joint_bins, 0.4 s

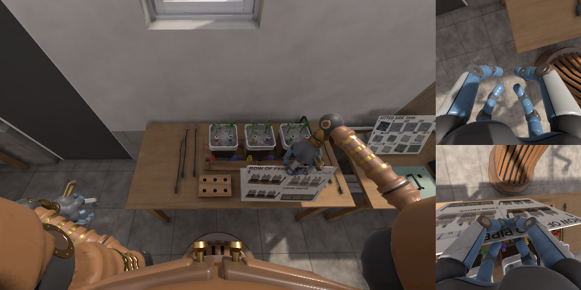R joints 84 53 -100 107 75 -100 -14, 465 -348 317, -29 30 -91, 73 68 -1, 3, tips 0 -10 177, 10 0 178, -1 12 176, -11 2 177. L joints 45 -3 22 109 16 -104 58, 314 621 220, 25 -6 -97, 49 -85 18, 40, tips 0 30 179, 30 0 179, 0 -30 179, -30 0 179. Torso joints 617. Base. Head 0 57. Camera 104 -1 1116, 54 0 -84, 0 -100 0

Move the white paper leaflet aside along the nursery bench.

124 124 127 133 126 128 137 0 128 128 128 128 128 128 128 128 128 128 128 128 128 128 128 128 128 128 128 53 128 128 128 128 128 128 128 128 128 128 128 128 128 128 128 128 128 128
